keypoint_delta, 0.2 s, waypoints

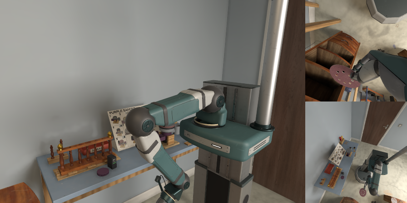R -60 634 627, -88 1 -48, 7 99 -11, 0, tips 15 39 124, 20 50 125, 4 51 126. Base. Camera 684, 0 23 97, 100 0 0

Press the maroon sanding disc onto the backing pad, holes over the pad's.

R500500500500495501501504500t501509497i500494498m500496498 B501500378
